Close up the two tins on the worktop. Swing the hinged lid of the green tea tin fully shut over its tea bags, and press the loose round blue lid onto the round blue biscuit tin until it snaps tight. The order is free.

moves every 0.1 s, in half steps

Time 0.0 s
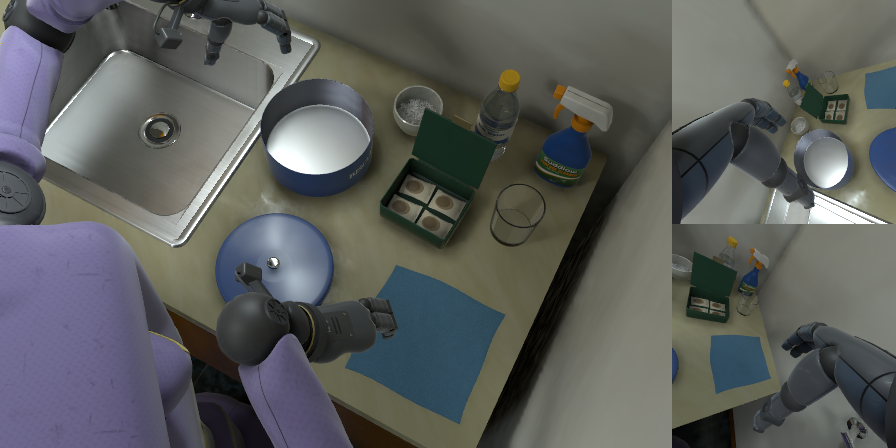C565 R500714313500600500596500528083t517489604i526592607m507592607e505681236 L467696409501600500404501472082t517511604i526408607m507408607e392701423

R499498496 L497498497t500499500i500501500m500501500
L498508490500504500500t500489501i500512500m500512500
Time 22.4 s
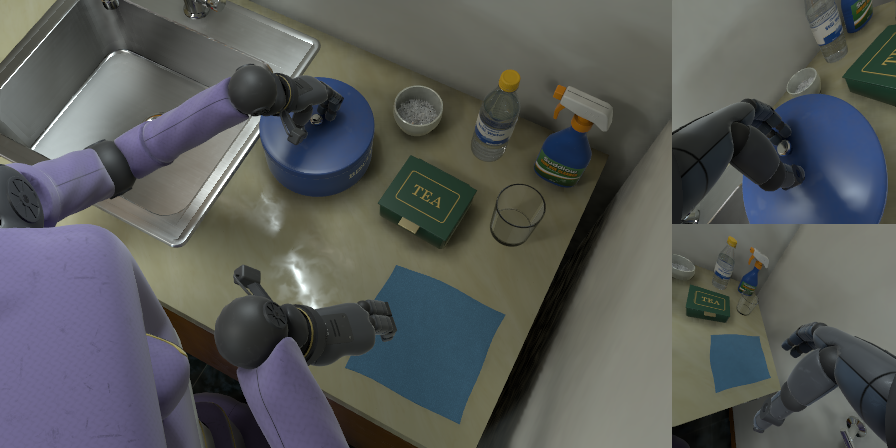C565 R500713312500600500596500528083t517489604i526592607m507592607e505681236 L488761422502600500431501428041t517490605i526433606m507433606e405753394

Li500497501m500497501
hold
Lt500498501i500496501m500496501
L496544495m500495501
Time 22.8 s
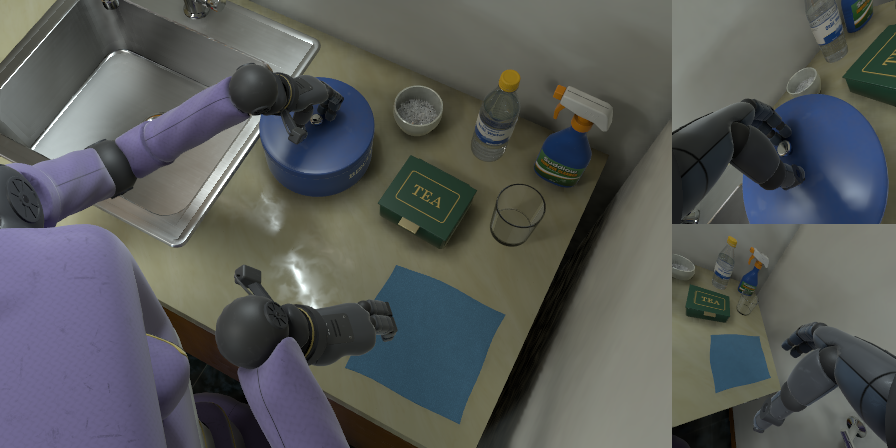C565 R500714312500600500596500528083t517489604i526592607m507592607e505681236 L488761422501600500431501428041t517490606i526433606m507433606e405753394

L496550495i500495501
L499500503500500500500t500497500i500497501
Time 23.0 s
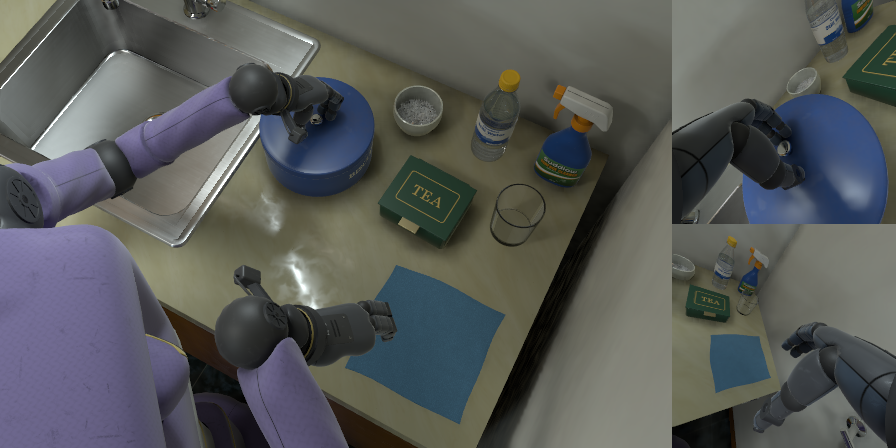C565 R500713312500600500596500528083t517489604i526592607m507592607e505681236 L488761422501600500431501428041t517490606i526433606m507433606e405753394

R501500504 Li500498500
Lt500499500
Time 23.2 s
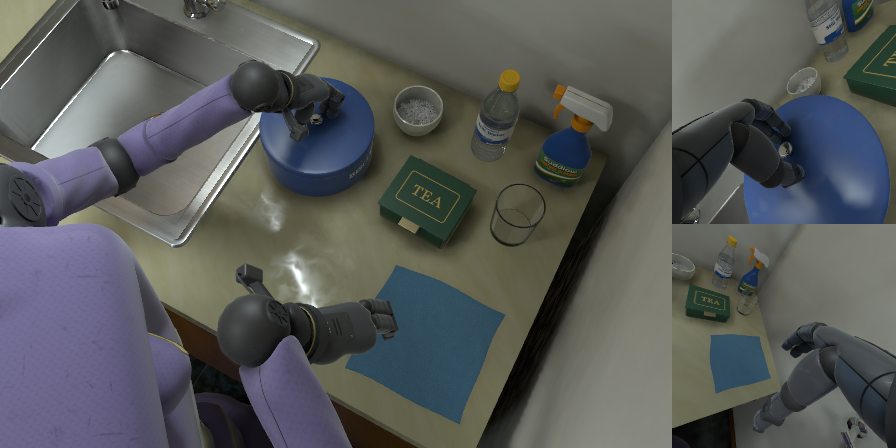C565 R501714313500600500596500528083t517489604i526592607m507592607e505681236 L488761423501600499431500428041t517487606i526431606m507431606e406753394

Lt500501500m500499500
hold
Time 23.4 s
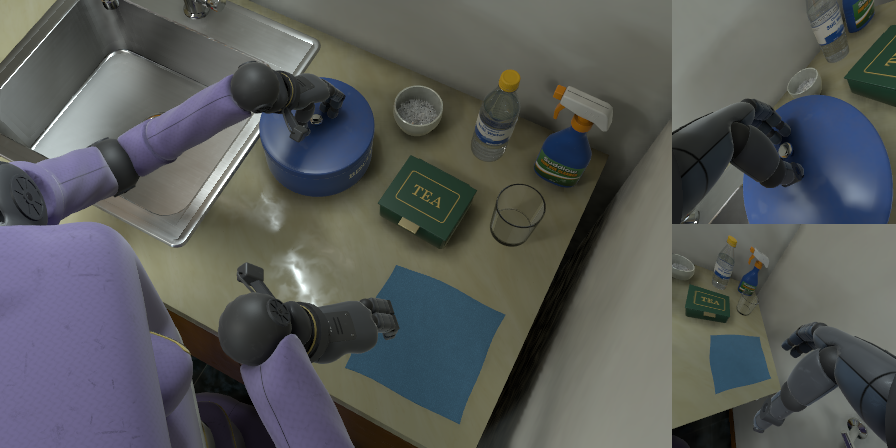C565 R500714313500600500596500528083t517489604i526592607m507592607e505681236 L488761423501600500431501428040t517486606i526430606m507430606e405753394

L497500497t500507500i500496500m500495500
L497486497t500518499i500489500m500488500
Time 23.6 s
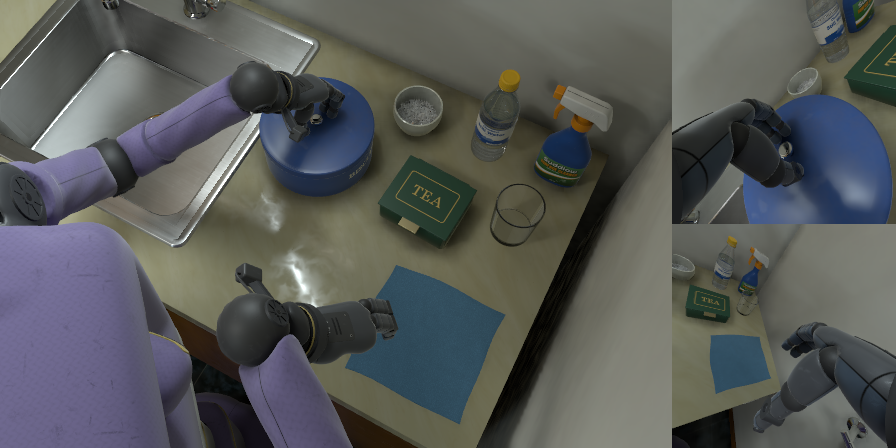C565 R500714313500600500596500528083t517489604i526592607m507592607e505681236 L488761423501600500431501428040t517486606i526430606m507430606e405753394

L497470497t499520499i500489500m500489500
L493448492t500512499
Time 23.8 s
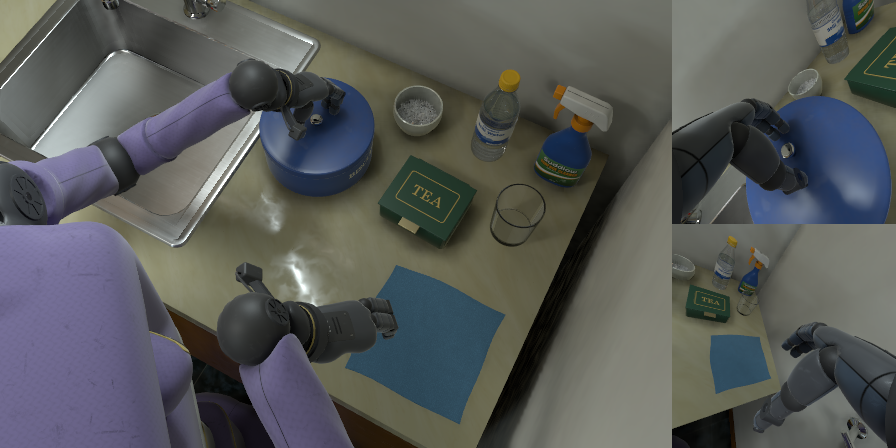C565 R500714313500600500596500528083t517489604i526592607m507592607e505681236 L488758423501600499431500428062t517499606i526422607m507422607e406752395

L486438484501500502500t500502500
L469444467
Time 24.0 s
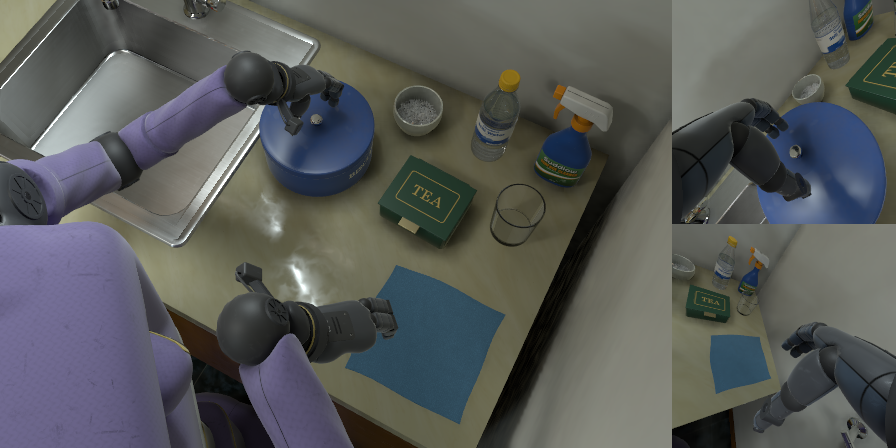C565 R500714313500600500596500528083t517489604i526592607m507592607e505681236 L487754422501600500431500428068t517503605i526420606m507420606e408751396

L452456450
L443466442
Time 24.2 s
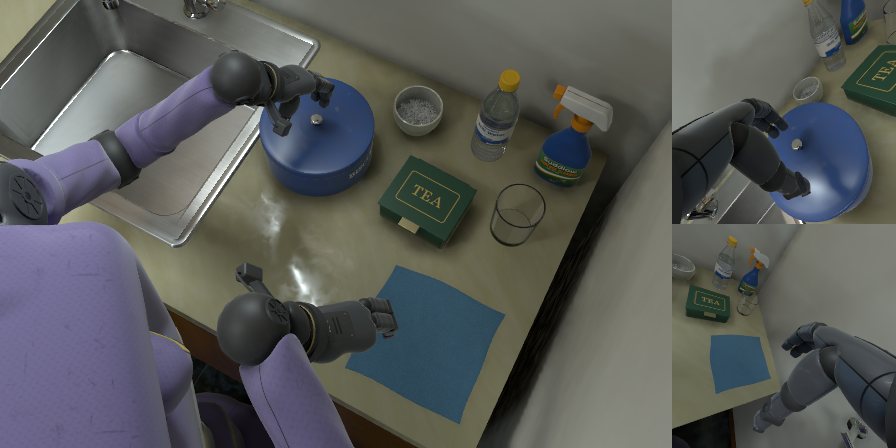C565 R500714313500600500596500528083t517489604i526592607m507592607e505681236 L482748416500600500431500428067t517502605i526419606m507419606e406751396

L445468443t500499500
L457474452e483496506
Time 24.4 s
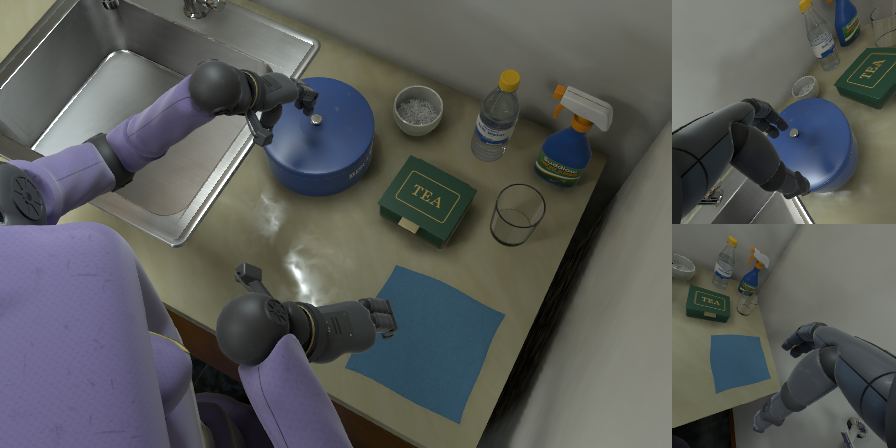C565 R500714313500600500596500528083t517489604i526592607m507592607e505681236 L476744410501600500431500428066t517501606i526419606m507419606e404752396

L469482467e481486518
L482490481e488488515
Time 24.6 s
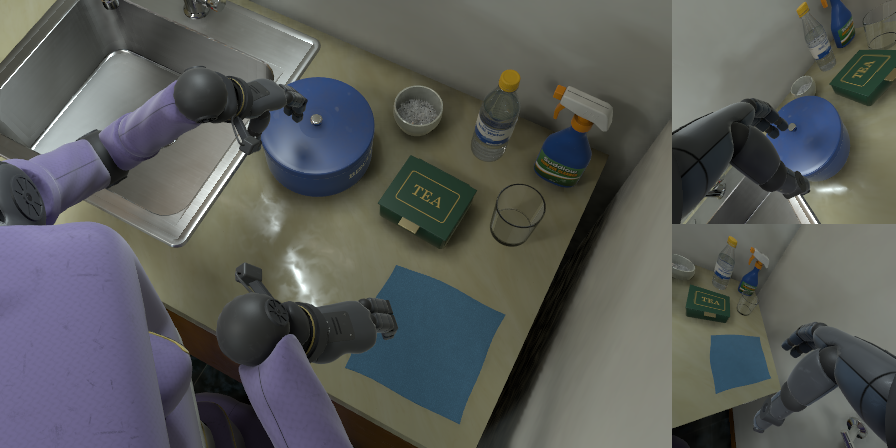C565 R500714313500600500596500528083t517489604i526592607m507592607e505681236 L472742406500600500431500428066t517501605i526419606m507419606e401751397

L493496492
hold
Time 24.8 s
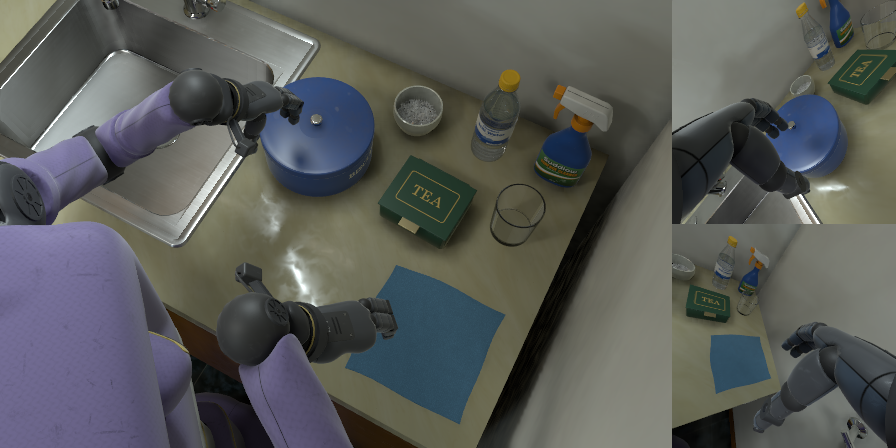C565 R500714313500600500596500528083t517489604i526592607m507592607e505681236 L471742406500600500431500428066t517501605i526419606m507419606e401750398

hold
hold
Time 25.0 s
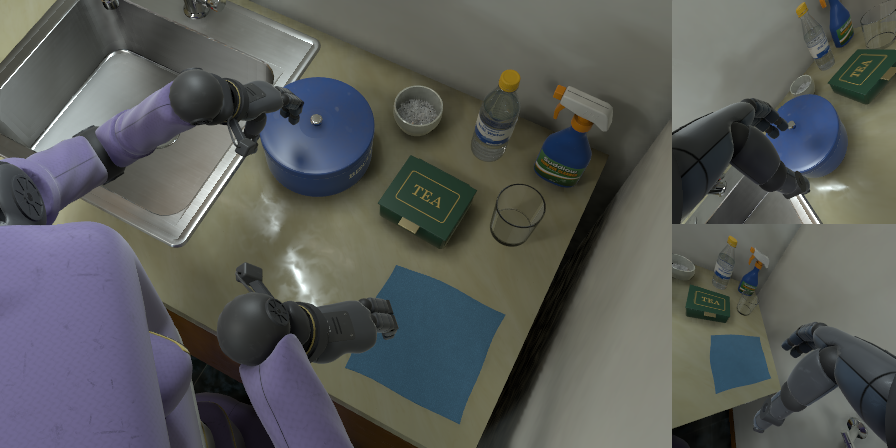C565 R500714313500600500596500528083t517489604i526592607m507592607e505681236 L471742406500600500431500428066t517501605i526419606m507419606e401750398

hold
hold
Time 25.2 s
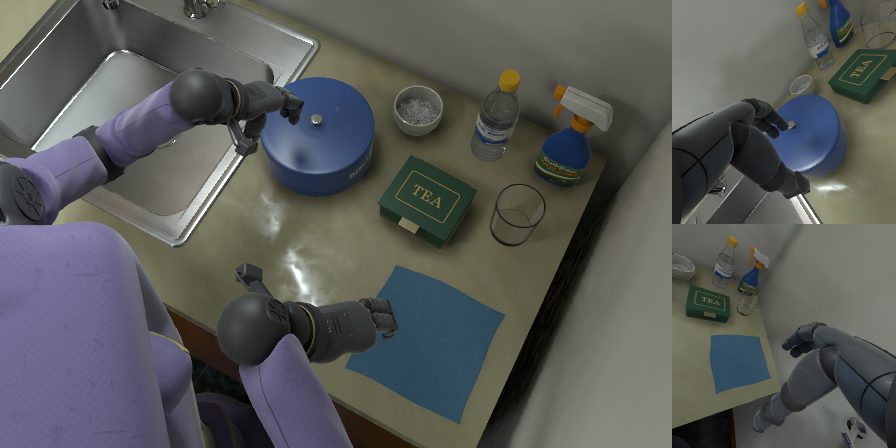C565 R500714313500600500596500528083t517489604i526592607m507592607e505681236 L471742406500600500431500428066t517501605i526419606m507419606e401750398

hold
hold
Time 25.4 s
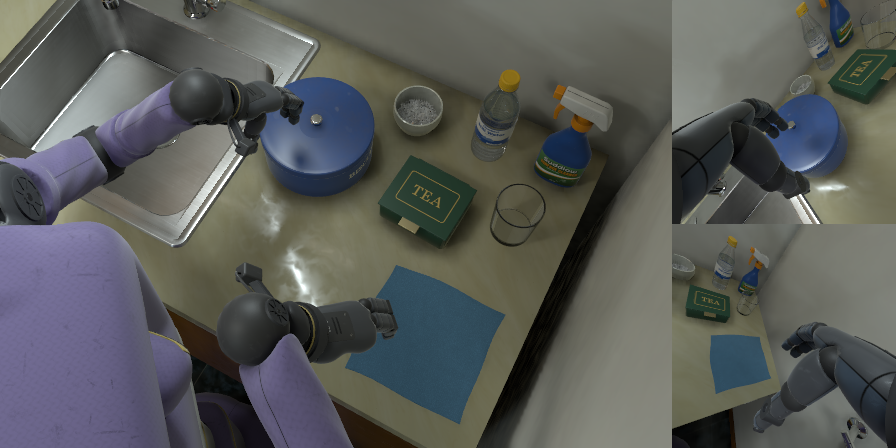C565 R500714313500600500596500528083t517489604i526592607m507592607e505681236 L471742406500600500431500428066t517501605i526419606m507419606e401750398

done
